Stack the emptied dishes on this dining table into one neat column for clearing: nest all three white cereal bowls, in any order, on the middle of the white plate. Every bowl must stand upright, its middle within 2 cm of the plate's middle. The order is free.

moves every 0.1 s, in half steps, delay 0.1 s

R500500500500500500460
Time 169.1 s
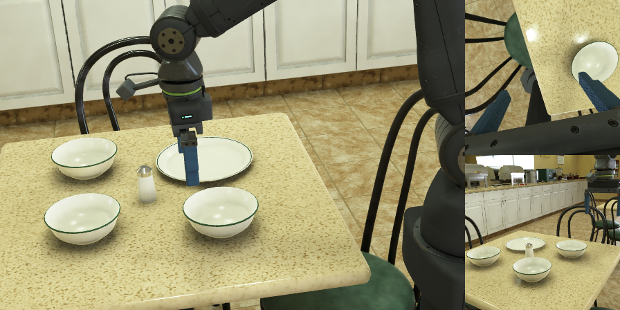C527 R478649537500600500483500599110

R491506505501496502460
R479514513505490503460
R462528523510484505460
R441542536514478507460
R429552543514476507470
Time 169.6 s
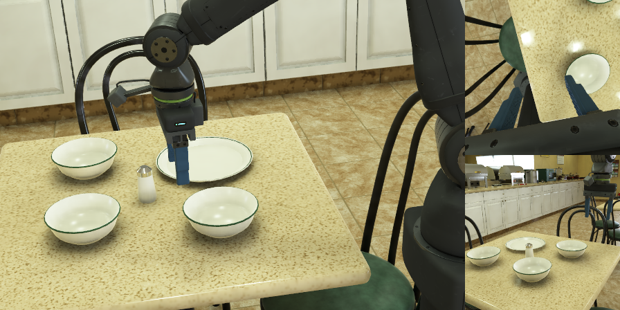C527 R472653541497600505474494596064

R425554545515474508500
R420558546516472510500
R423558546516470510500
R425560545516470510500
R423562546516472510500
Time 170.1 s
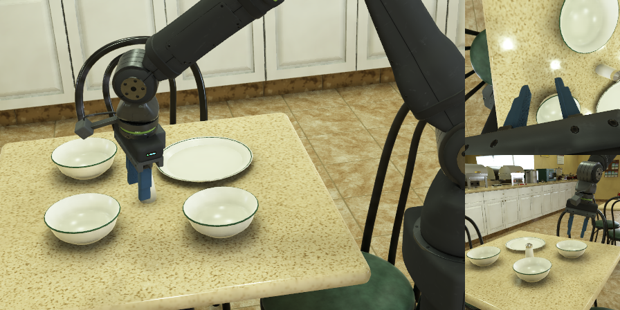C527 R451668553487598517451479585040

R429560541516474510500
R439556537514476509500
R454548530512478508500
R470536521512480508500
R484518509508486506500
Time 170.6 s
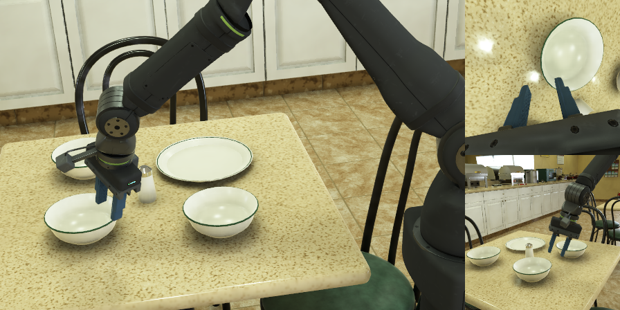C527 R436683562476594525436465568040

R494506502
hold
hold
R497510503
R494524508
R489536512
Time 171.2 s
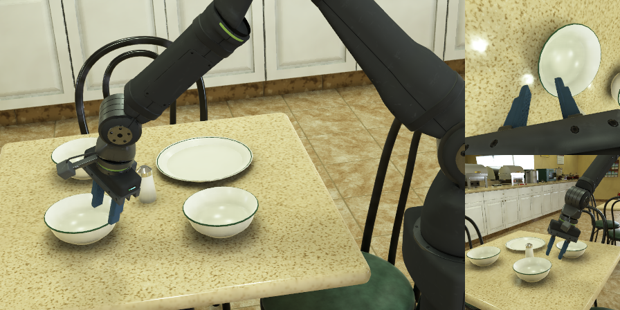C527 R434686563473593526434462565040

R486538512
R489536509
R491530508
R494520505
R497510503
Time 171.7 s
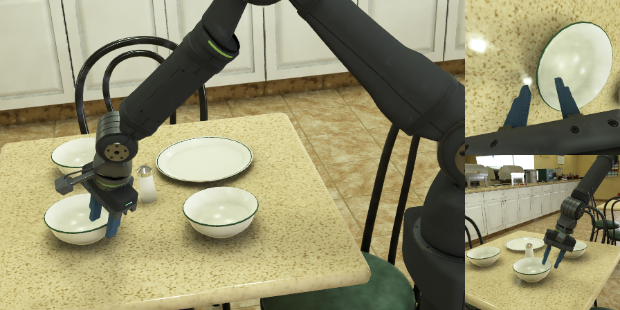C527 R431695566473593526434463565040

R498506501
hold
hold
R500500500500500500460
hold
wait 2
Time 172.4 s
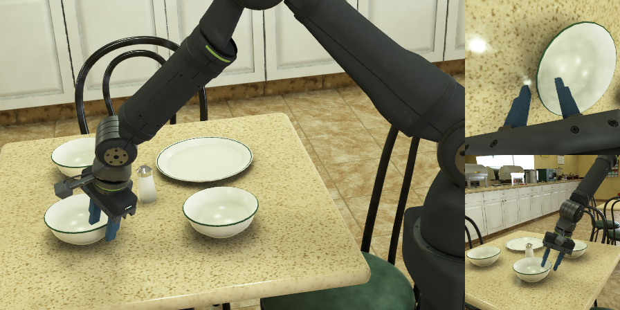C527 R431697566473593526434462565040

hold
hold
hold
hold
R501482502
R503462503
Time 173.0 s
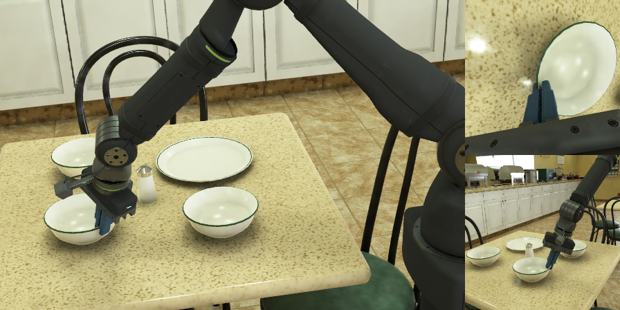C527 R431697566473593526434462565002

R508434512500504500500
R517416522500508500500
R527414537501512502500
R538422552501514502500
R545436564500516500500
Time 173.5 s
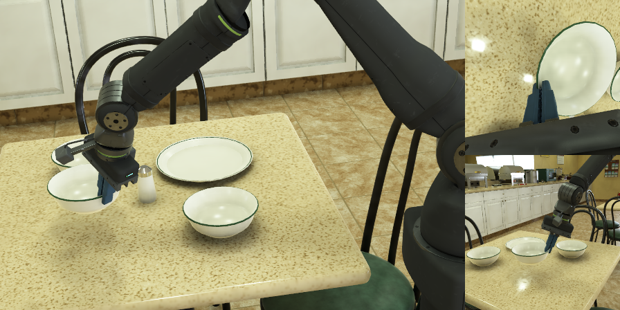C527 R434680571474593527437462568002

R552450572502516499500
R557462578502518499500
R558474579500520500500
R558488582500520500500
R561494585501520502500
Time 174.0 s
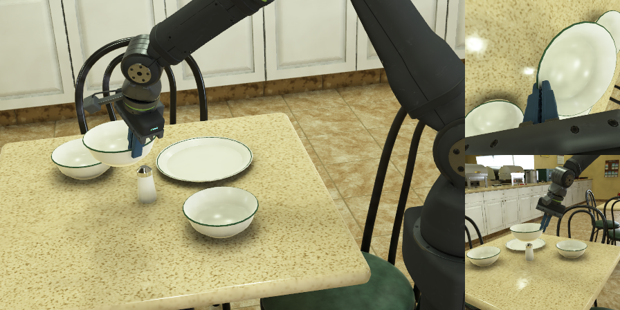C527 R449667591479593531449463577002

R561504582502520499500
R562512584502522499500
R558522582500522500500
R560530581501520502500
R557542578503518500500
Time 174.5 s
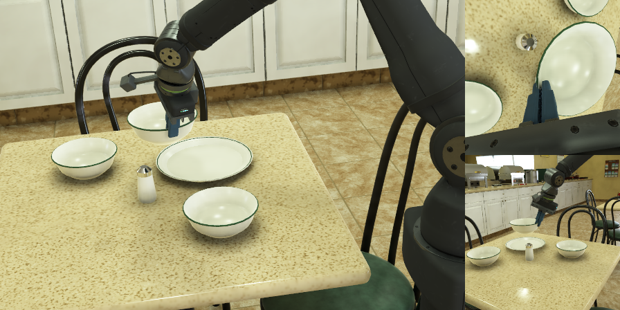C527 R465669613486593534465463586002

R549548569502518499500
R542558557500516500500
R531560542501514502500
R520552523502512499500
R508536509502510499500
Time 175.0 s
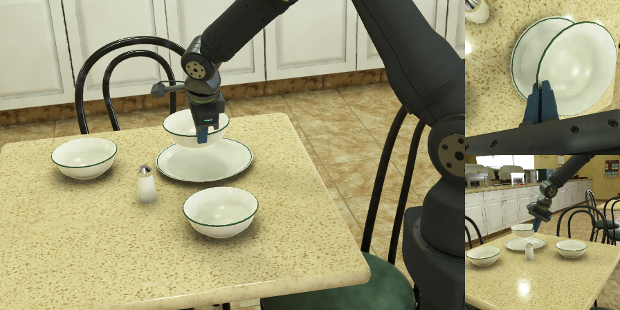C527 R478683630491593537480462590002

R501518502501506502500
hold
hold
R500498500
R500500500
R501508502
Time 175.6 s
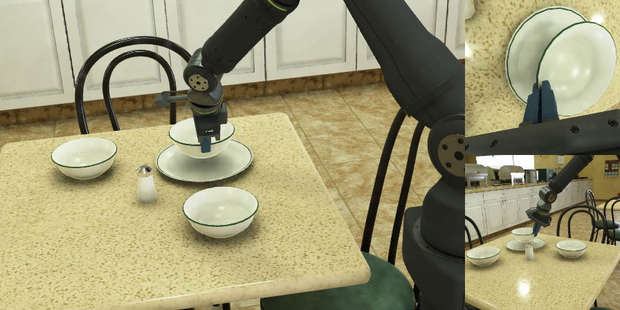C527 R479688632493592537484462591002

R501516502
R501522502
R500524500
R500522500
R500516500
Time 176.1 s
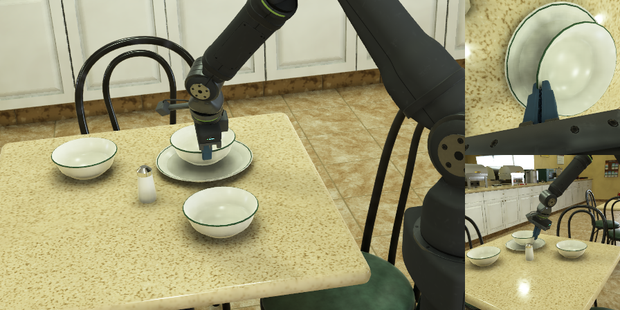C527 R479693632493592537484462591002

R498510501
R498506501500500500538
R500504500
hold
hold
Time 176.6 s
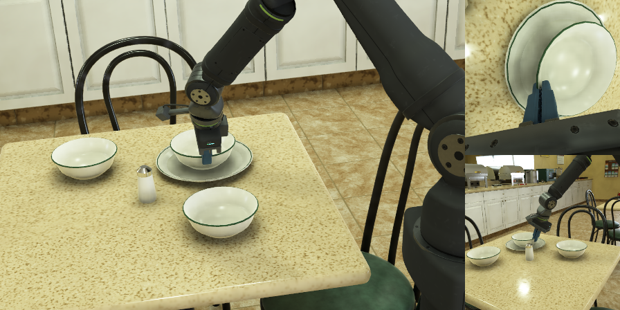C527 R479695632493592537484462591002

hold
hold
hold
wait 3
R500496497
R502490496
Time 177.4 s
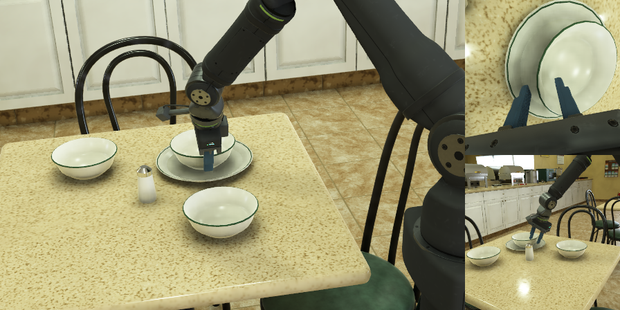C527 R479696632493592537484462591040

R503486492
R505482488497502500500
R510476481494504500500
R514474474490508501500
R518474466484512503500
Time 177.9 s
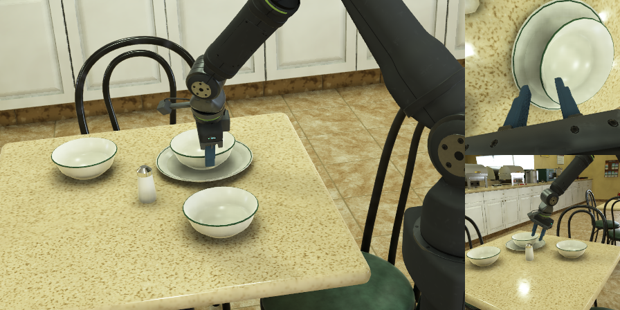C527 R481690628493593535486464592040

R522476462480514504500
R524478461479516503500
R525480459476520503500
R526484456473520502500
R527486455471520504500
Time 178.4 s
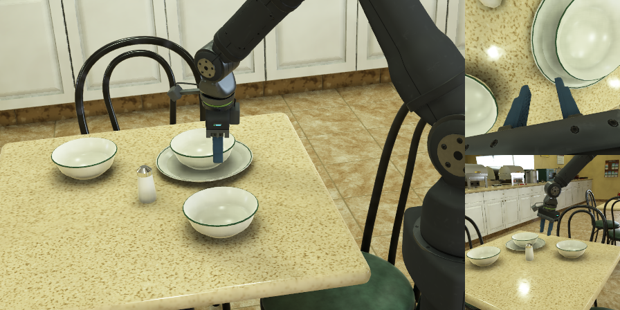C527 R487684618494598517502483599040

R527490455470522502500
R526490454470522502500
R523494453470522505500
R523496456471522504500
R520500462471520504500
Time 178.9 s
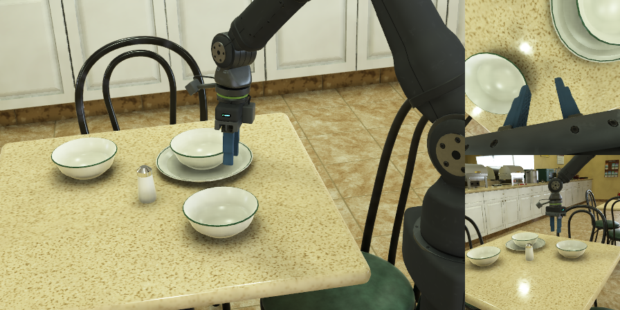C527 R494682605491599491522511597040

R514504467474518504500
R512508471474518504500
R506510476476518503500
R502508487480516501500
R498506491484512500500
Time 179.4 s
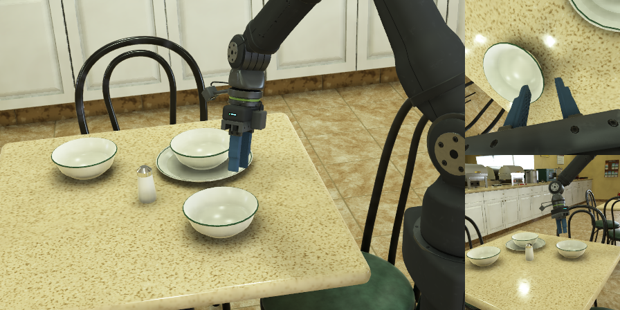C527 R497684597485594471538533587040

R499504496490506501500
hold
hold
hold
R499512496
R496524493
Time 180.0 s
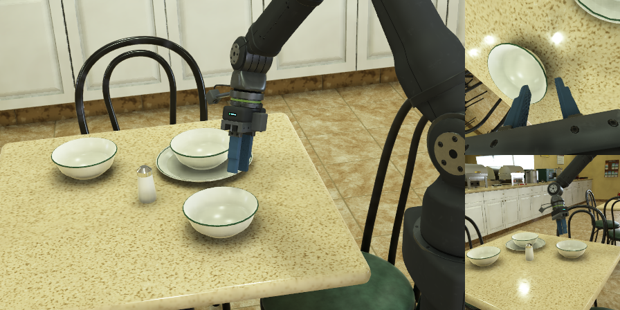C527 R497684597484593466541538583040

R495534488
R492538485
R494536487
R495530488
R496520493
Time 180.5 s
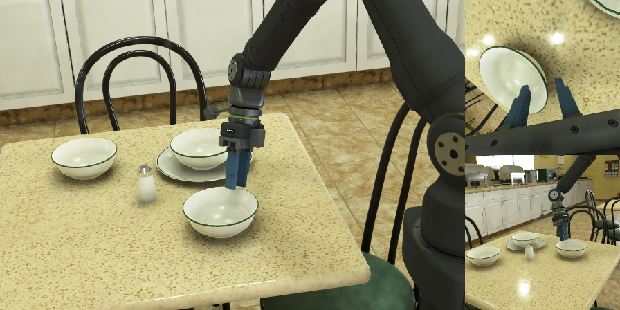C527 R496693594484593466541538583040

R497512497
hold
hold
R500500500501500502460
hold
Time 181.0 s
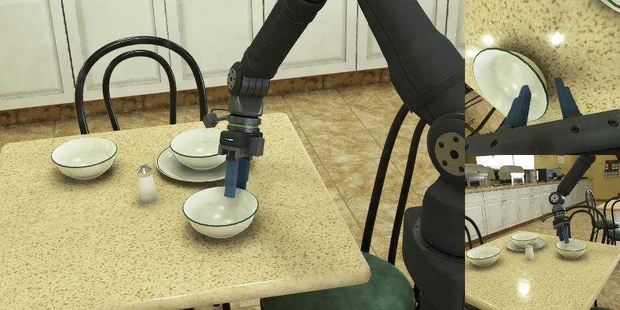C527 R495696593484593466541538583040

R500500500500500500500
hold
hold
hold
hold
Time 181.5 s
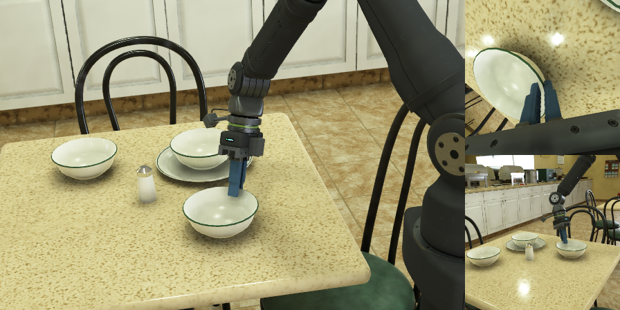C527 R495696592483593466541538583002

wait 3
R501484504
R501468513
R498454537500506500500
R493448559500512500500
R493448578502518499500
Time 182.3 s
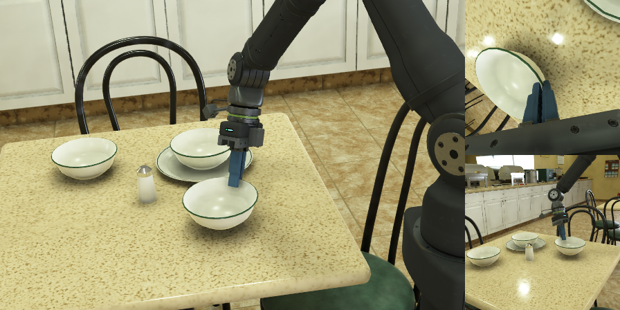C527 R495690596483593467542537583005

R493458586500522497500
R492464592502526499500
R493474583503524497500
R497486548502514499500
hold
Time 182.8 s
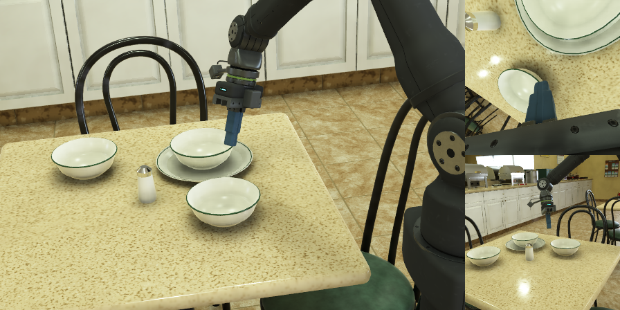C527 R493679619478594472559535573000

R500500500
hold
R503502492500496500540
R510506478498488501500
R517512459498482501500
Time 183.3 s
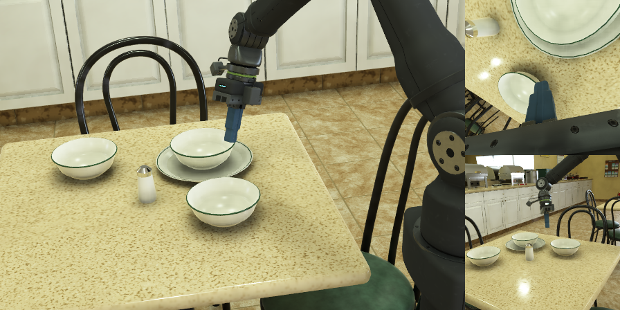C527 R493679619478593472558536573000

R524520442498478501500
R522522443498476501500
R514520458498478501500
R506514479498486501500
R503508492
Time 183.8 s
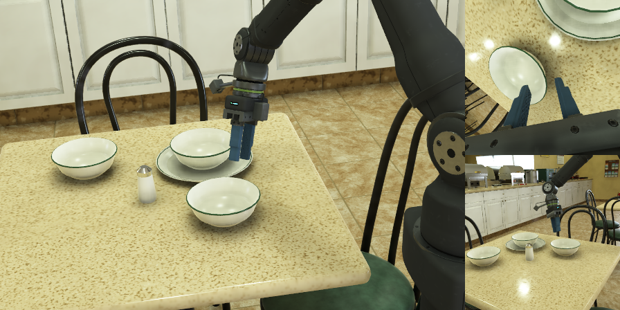C527 R498684607483593467542537583040

hold
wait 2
R499510496
R496522493
R494536487
R492540485
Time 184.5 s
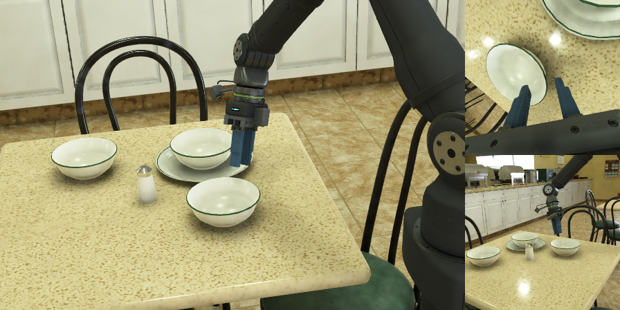C527 R498686606483593466541538583040

R494536487
R494528490
R496518493
R499512496
hold
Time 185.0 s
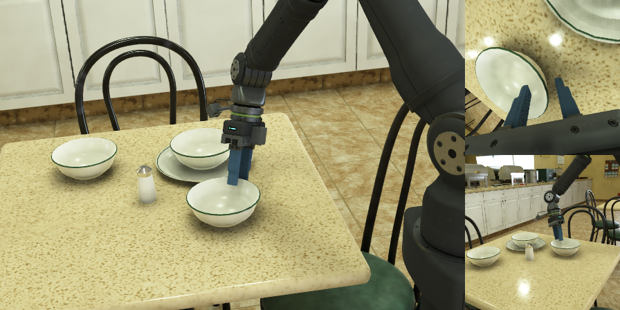C527 R496695602483593466541538583040

R500502500
R500500500500500500460
hold
hold
hold
hold
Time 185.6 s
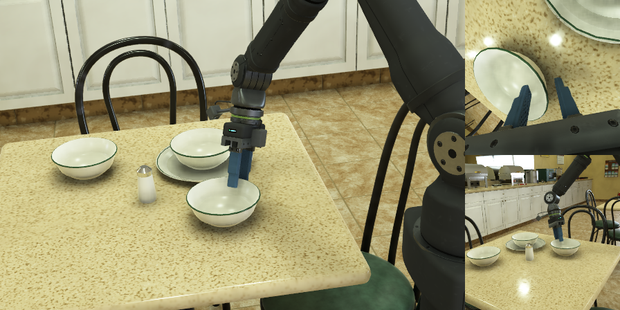C527 R496696602483593466541538583030

hold
hold
hold
R498484504
R498468513
R496452535500506500500
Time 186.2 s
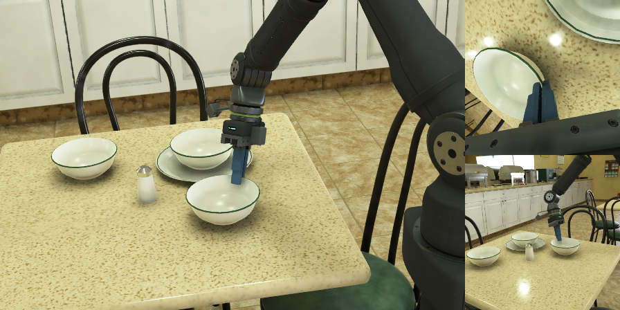C527 R496693603483593466541538583002

R493442559500514500500
R492442579502522499500
R490452589502528499500
R489460597502532499500
R488466598503534497500
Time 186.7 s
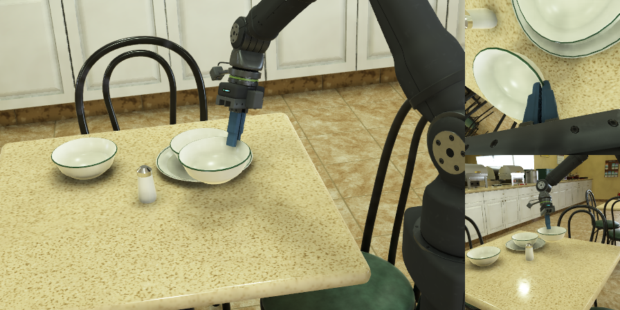C527 R494680622478593471556536574002

R488474598503534497500
R488478601503534497500
R489488594502532499500
R491496584503530500500
R493508556503526500500
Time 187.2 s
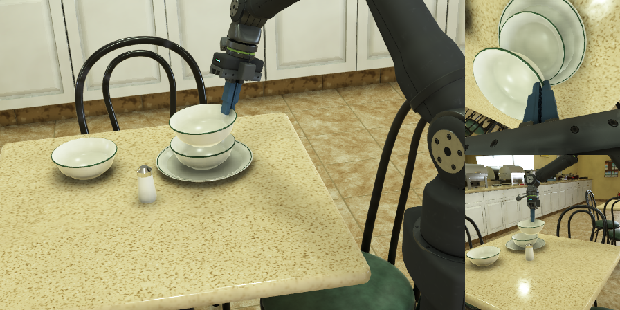C527 R491674648473594480577533554002

R495512534502520499500
R498508513502510499500
hold
R500500500
hold
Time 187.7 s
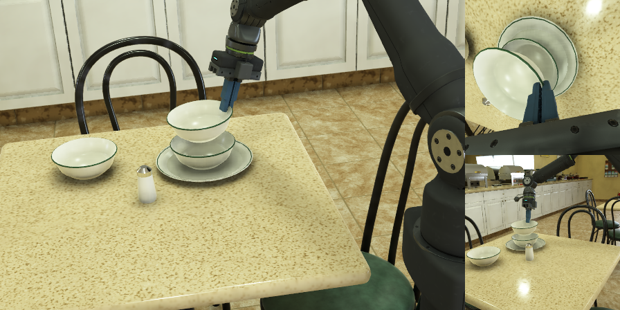C527 R490676655472595485584532545002

R500502500
R502510499
R503522500
R501534502
R501540502
R501540502
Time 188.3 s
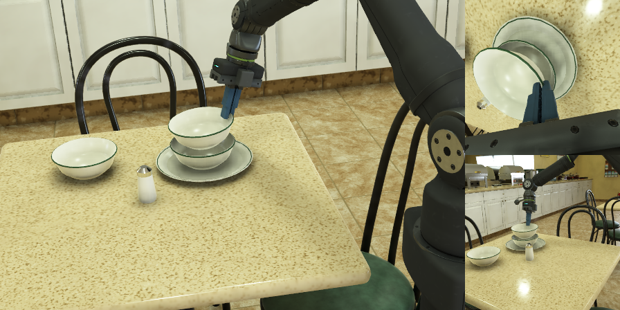C527 R491682655472595485584532545002

R501532502
R500526500
R500520500
R500514500
R500508500500502500538
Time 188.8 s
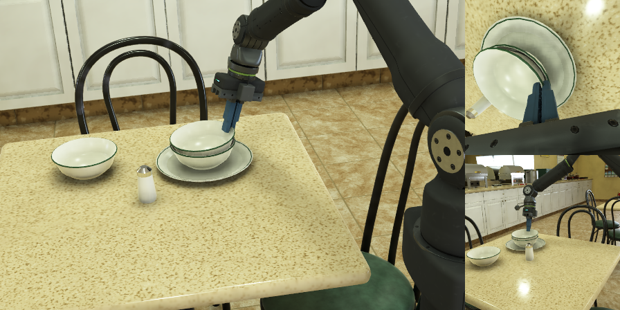C527 R491689655472595485584532545002

R500504500
hold
hold
hold
hold
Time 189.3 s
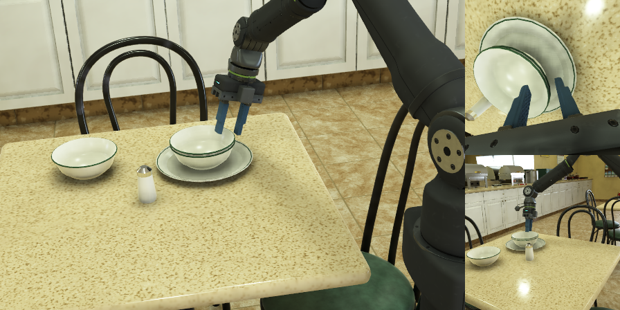C527 R491690655472595485584532544040

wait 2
R498484501
R492466499
R467452492498506501500
R439452485498512501500
R418458479498518501500
